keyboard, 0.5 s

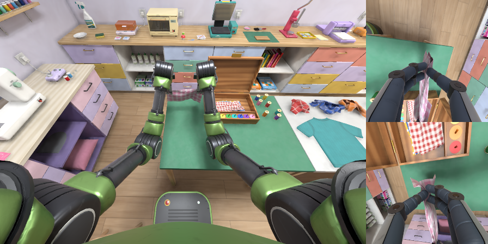R 105 538 617, 0 99 17, -6 17 -98, 0, tips 0 -6 145, 12 5 147, -12 4 146. L -86 539 617, 0 99 17, -4 -17 98, 0, tips 0 7 146, 12 -8 147, -12 -10 147. Base. Head 0 55. Camera 1532, 0 82 57, 100 0 0

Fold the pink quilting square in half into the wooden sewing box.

R> d1 L> d1 B -1 -85 -0.1
